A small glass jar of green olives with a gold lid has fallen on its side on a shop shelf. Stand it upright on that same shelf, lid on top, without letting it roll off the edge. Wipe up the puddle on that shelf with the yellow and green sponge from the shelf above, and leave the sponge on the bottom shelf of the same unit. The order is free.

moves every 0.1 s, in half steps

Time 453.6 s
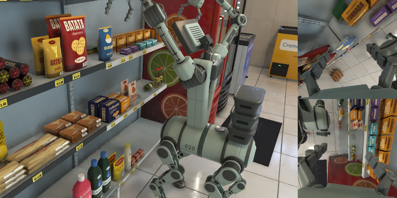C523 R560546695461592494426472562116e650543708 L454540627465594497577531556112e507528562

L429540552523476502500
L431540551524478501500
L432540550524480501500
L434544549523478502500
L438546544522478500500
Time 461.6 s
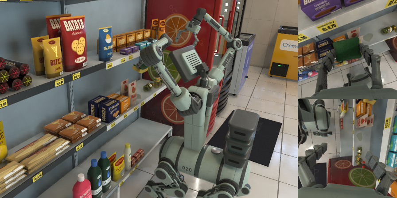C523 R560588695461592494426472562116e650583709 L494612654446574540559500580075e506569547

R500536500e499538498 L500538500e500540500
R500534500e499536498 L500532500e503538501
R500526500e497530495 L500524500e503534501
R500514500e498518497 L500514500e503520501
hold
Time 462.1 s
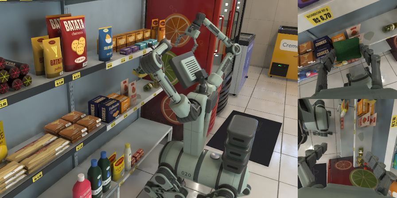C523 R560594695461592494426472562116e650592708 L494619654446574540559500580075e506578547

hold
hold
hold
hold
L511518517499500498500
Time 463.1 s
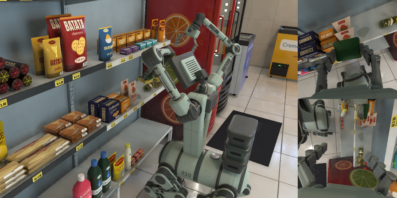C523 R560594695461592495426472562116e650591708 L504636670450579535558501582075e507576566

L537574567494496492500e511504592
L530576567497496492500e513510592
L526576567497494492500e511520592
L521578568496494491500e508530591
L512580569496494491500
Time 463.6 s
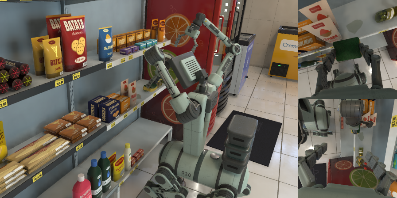C523 R560594695461592495426472562116e650591708 L512658689455585528553500585075e510581593

L499578568497492492500
L478570568497492492500
L453558567498492494500
L430542561499494496500
L415526552499496496500
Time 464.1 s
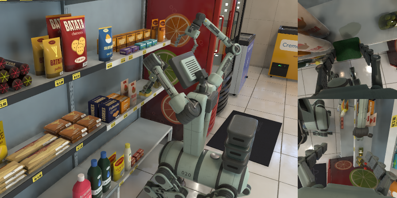C523 R560594695461592494426472562116e650592708 L500674707458588521546501589075e509596613

L413520543
L421520536500498500500
L439524524
L456530513
L466534506503500501500
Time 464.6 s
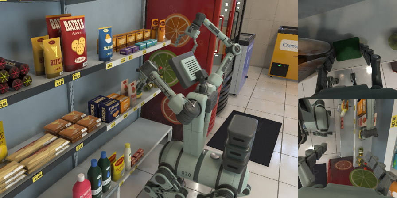C523 R560594695461592494426472562116e650592708 L484682714459589520545501589075e504608619

L474536505
L483530511500506500500
L494522521500510500500
L504514528500514500500
L512508533500518500490
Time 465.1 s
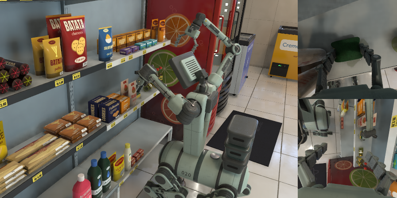C523 R560594695461592494426472562116e650592708 L482687719461589523552501585076e503613622

L517506537500518500490
L516506538502518499500
L517506537502518499510
L518506534502518499500
L525508519500516500508
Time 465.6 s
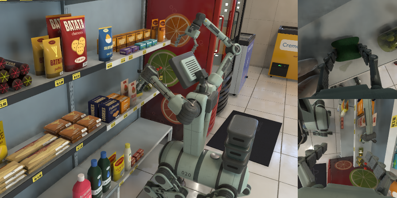C523 R560594695461592494426472562116e650592708 L486687728465589529565500576068e505618626

L531506503500510500500
L534506489
R499502503500500500466 L530504480501500497496
R497516514503506501500 L520502472501494497500
R493532529507512500500 L508504466499488498500e499472484
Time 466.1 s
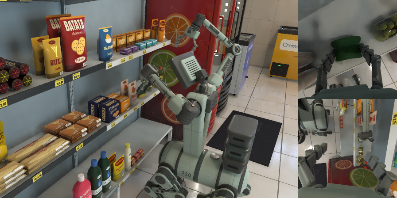C523 R560597697461592497428471563116e650592709 L493687724465589530565500576076e504614623

R490546543511518502500 L499506462497484499500e500476486
R488556551514522503500 L492504462497482499500e497482485
R487562557514524503500 L487504463499480498500
R486560555514522503500 L486504461499478498500
R486560555512516504500 L490500463497480499500
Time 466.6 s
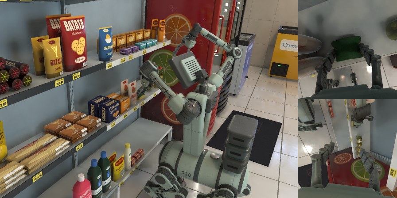C523 R557613711459590517443461572082e654599713 L490687714461589524551499586076e504608619

R484560556511510505500 L495490467497484499500
R482562555509506506500 L508472480497490499500
R481560554508502509500 L527456489
R482560555507496510500 L550462481499502503500
R481558554505492511500 L567482467502506503500
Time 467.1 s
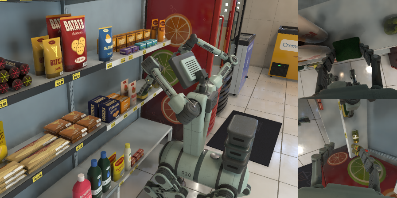C523 R551630727453585523447452570082e654616724 L498679708459588522547500588075e506601615

R481548544504490509500 L566498466502506503500
R486538533503490508500e478584536 L557506469499506503500
R487534531502490506500e501552512 L553508472498506501500
R482540534503488508500e531512482 L555522471501508502500
R478550543504486509500 L559546466502512503500
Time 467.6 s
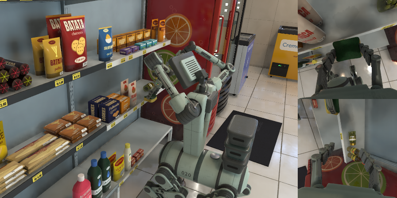C523 R546642737443580519444446563082e654634730 L515683699458587527553500585075e510593612

R472558548506484508500 L549574469502514503500
R466560547509484506500 L527594479502514503500
R457560541512484504500 L508602487501514502500e478550529
R451556535516486502500 L503604491501514502500e448584527
R445556529518488498500 L499606491502512503500e433608523
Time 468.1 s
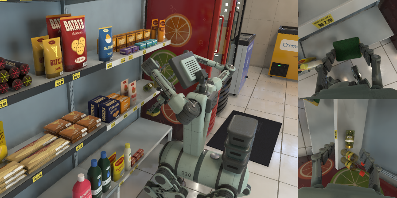C523 R534658749438576518438438547082e655636729 L520710694459585534564500577075e506604618

R443554526521490496500 L500604493502512503500e435620514
R445550522518492495500 L498592494504512502500e446614505
R453540517517492496500 L499572496504510502500e452604493
R469524511512494497500 L499544496501506502500e472572494
R487512506 L499518498e487530494
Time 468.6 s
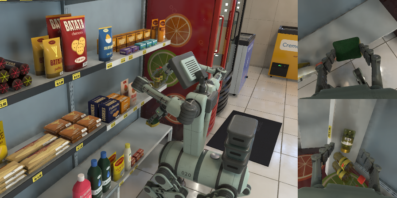C523 R522669753439576524432435533082e642645738 L520730693460583539570500571075e493632619

L500502500
hold
hold
L491522508499500498500e496524501
L482546517498500497500e489556498
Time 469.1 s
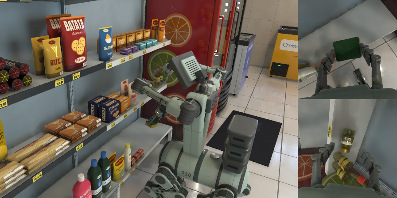C523 R523669753439576524432435534082e642645738 L518733694461584538570500571075e492635619

L476570521497500495500e489572498
R498500501500500500496e500500500 L470582527497500495500e497578502
R491506504497502495500 L468586531495500496500e498590497
R482514509494502487500e445542522 L469590533495500496500e504596495
R473522513489500481500 L468592531496500493500e512588497
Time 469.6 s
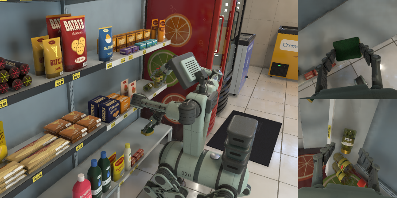C523 R520671755445580522428440536078e636650740 L510757702465587534570501571075e491659619

R467524515488500474500 L469584530497502495500e518586495
R466532513487502473500 L475576524498502497500
R469530511489502476500 L482564519499500498500
R475526509492500481500 L485552517e523550502
R479526509494500484500 L487546513502500499500e520554494
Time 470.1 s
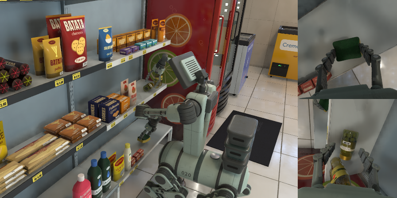C523 R512679758464592512417462542078e611660745 L504776708467589531570501571075e498677620

R483528507495502489500 L487544513
R486530504497502492500 L489544512
R489530505497500492500 L491542511
R488526503497500492500 L492538510
R492516503 L494522506
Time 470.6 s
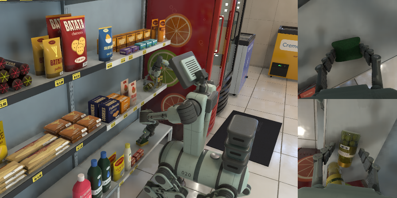C523 R508686759472596509415471544078e603663744 L501787711467589532570500571076e505687621

L498508501500500500500
R501500502500500500500 L500504500500500500496
R500500500500500500460 L500504500500500500539
R500500500500500500460
R500500500500500500460
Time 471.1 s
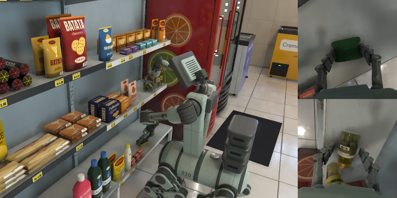C523 R508686759472596509415471544078e602663744 L501787711467589532571500571081e505687621

hold
hold
R500500500500500500460
R500500500500500500460
R500500500500500500490
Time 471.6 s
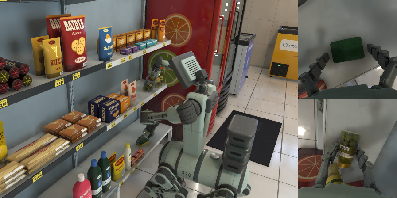C523 R508686759472596509415471544054e602663744 L501787711467589532570500571115e506688621

R500498500500498500490 L500496500
R501492497504494502490 L504478495
R499484496511488505500 L508456490
R500478493517480508500 L515436483501500502500
R501478490521476510500 L522424471502500503500
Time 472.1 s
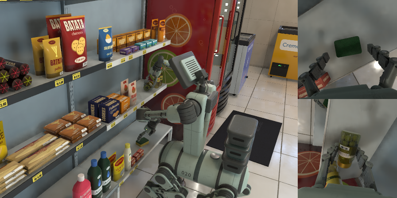C523 R508683758466593515412463530054e605662745 L504776708467588533570500571115e499682618

R501480490522474512500 L526422459507500507500
R501484490521472510500 L529428450509500511500e457456471
R501490490521472510500 L530434444511500512500e463460474
R501490490521474510500 L528438445511500512500e470466477
R501490490521474510500 L523450456509498511500
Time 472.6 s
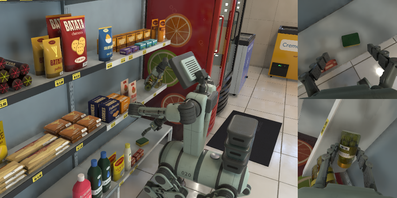C523 R508680755452585523413452498054e615661744 L512757694458581542571500571115e488670610

R501490490522474512500 L516464470507498507500
R501492490521474513500 L508482483
R501492490521474513500
R502494492521474513500
R502494492521474513500
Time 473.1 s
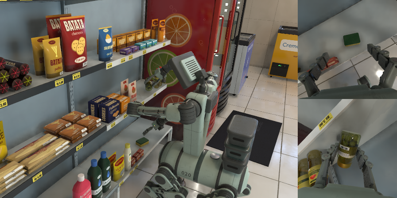C523 R508678753436573526424445465054e628656742 L513753691456579544570500571115e486669609

R501492490521474513500 L500500500
R501492490522474514500
R502494492522476514500
R503494491522476514500
R502494492520476516500
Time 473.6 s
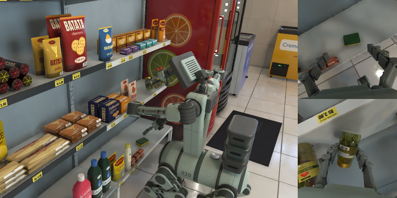C523 R508677750421558522443447437054e640647738 L513753691456579543570500571115e486669609

R502496492521476517500
R500496493523476516500
R500496493523478516500
R501496494523480516500
R502498496524480518500
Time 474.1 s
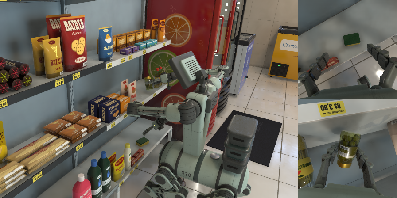C523 R508676749409540515467456416054e647639735 L513753691456579543570500571115e486669609

R501498497524480518500
R499500498524480518500
R499502498526480517500
R501502497526482517500
R501504497526484517500e506534501
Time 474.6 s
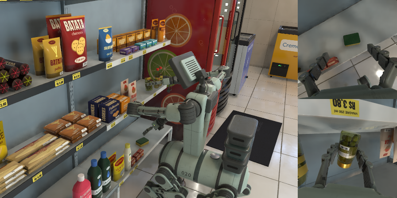C523 R508677748402521504490475404054e649641734 L513753690456579543570500571115e486669609

R500504500527484518500
R500506500527484518500
R501506502526484517500
R500506500521488513500
R500504500516492509500
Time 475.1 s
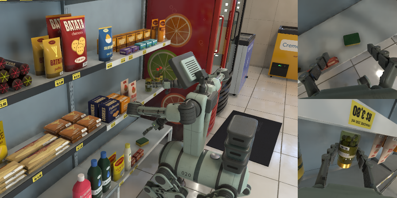C523 R508679748400507494506496400054e648646735 L513753690456579543570500571115e486669609

hold
R500500500503498501500
hold
hold
hold
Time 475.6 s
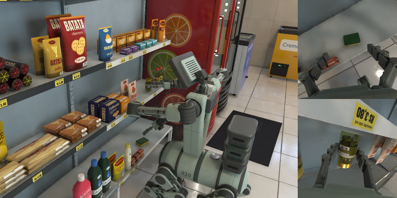C523 R508679748400506492508500400054e647646735 L513753691456579543570500571115e486669609

R500502500
R500506500
R500510500
R500510500
R500508500
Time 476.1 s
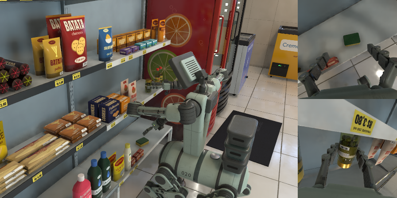C523 R508681748400506492508500400054e647646735 L513753691456579543570500571115e486669609

R500508500
R500508500
R501512502500500500522
R500500500
hold
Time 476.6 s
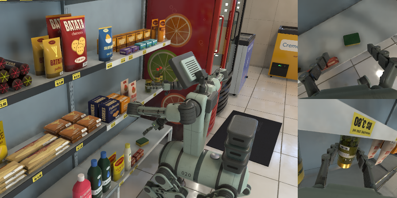C523 R508682748400505492508500400056e646647736 L513753691456579543570500571115e486669609

hold
hold
hold
hold
R500500500500500500508
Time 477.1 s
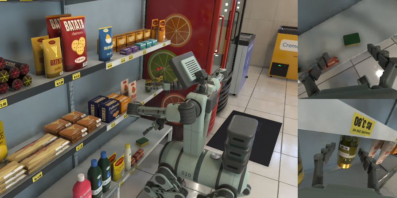C523 R508682748400505492508500400076e646647736 L513753691456579543570500571115e486669609

hold
hold
hold
hold
hold
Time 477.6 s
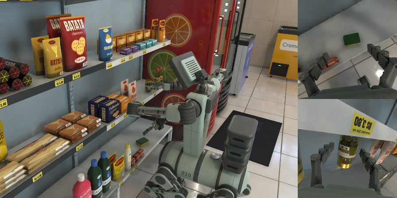C523 R508682748400505492508500400084e646647736 L513753691456579543570500571115e486669609

R506500501
R526498502
R547496502
R567492506
R579490507501500497500
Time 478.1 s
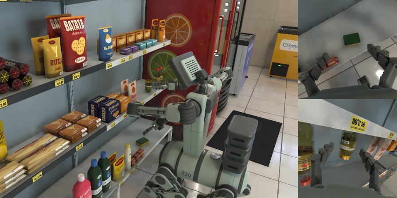C523 R520680749400506493507500400084e653642731 L513753691456579543570500571115e486669609

R584484507502500489500
R575478505501498483500
R560480503501498483500
R540486502501498487500e508438473
R518492502500500493500e501466487
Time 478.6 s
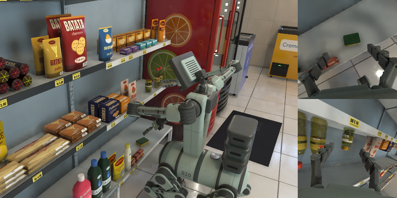C523 R537676750402519492508500400084e663625720 L513753691456579544570500571115e486669609

Re501492497
hold
hold
hold
hold
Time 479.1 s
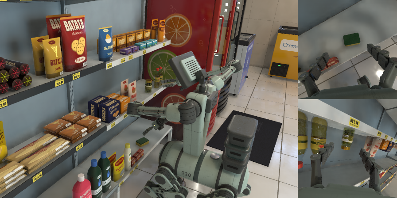C523 R537676750402519492508500400084e663624720 L513753691456579543570500571115e486669609

hold
hold
hold
hold
hold
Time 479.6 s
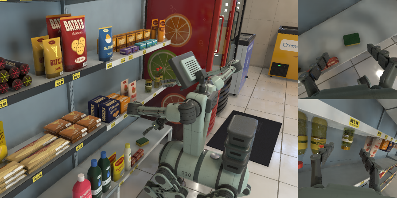C523 R537676750402519492508500400084e663624720 L513753691456579543570500571115e486669609

hold
hold
hold
hold
hold
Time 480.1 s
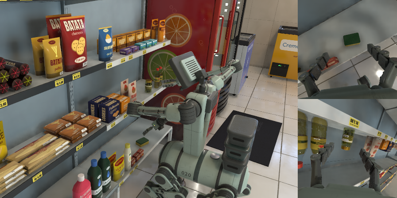C523 R537676750402519492508500400084e663624720 L513753691456579543570500571115e486669609

done
